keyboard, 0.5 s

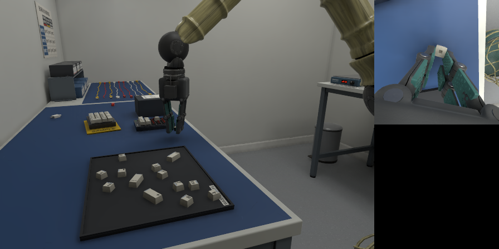R -40 226 749, -1 100 0, 97 1 -23, 17. Camera 1129, 0 28 96, 100 1 0

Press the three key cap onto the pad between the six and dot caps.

> d9 f1 s13 e9 x17
